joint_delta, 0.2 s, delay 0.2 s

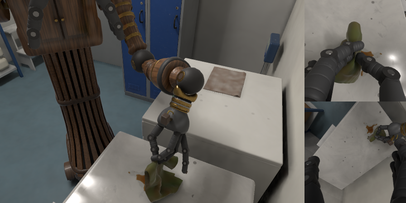R joints 112 -21 5 9 -115 -66, 666 20 483, 0 0 -100, 0 100 0, 126, tips 0 -75 145, 23 74 147, 0 74 147, -23 74 147. L joints 41 7 72 -140 89 -144, 734 164 122, 34 -55 -76, -85 -52 -1, 0, tips 0 9 143, 23 5 144, 0 -7 150, -23 -78 145. Torso joints 786. Camera 1071 -8 635, -71 31 -63, 40 92 1

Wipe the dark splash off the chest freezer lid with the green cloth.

R501500499500501500500 L403451584461482506500t500497499i500500500m500513494r500501500
